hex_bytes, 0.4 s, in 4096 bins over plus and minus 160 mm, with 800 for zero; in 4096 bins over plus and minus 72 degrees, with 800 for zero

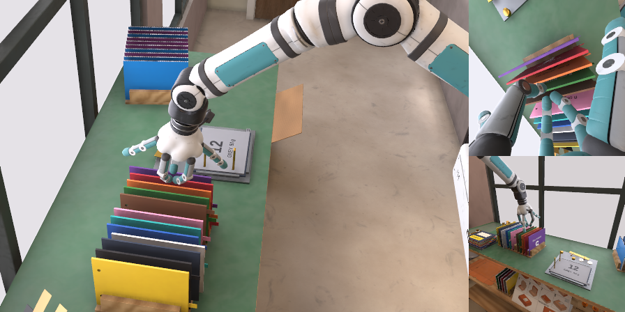R -87 878 1060, -16 98 13, 2 14 -99, 11, tips 0 -14 146, 113 -36 129, 8 11 146, -8 11 146, -110 -35 132. Base. Camera 1076, 4 61 79, 100 -6 0

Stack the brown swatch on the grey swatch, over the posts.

73A9BC8947688DF8F8ED0800800800800800800800800800800800800800800800800800800
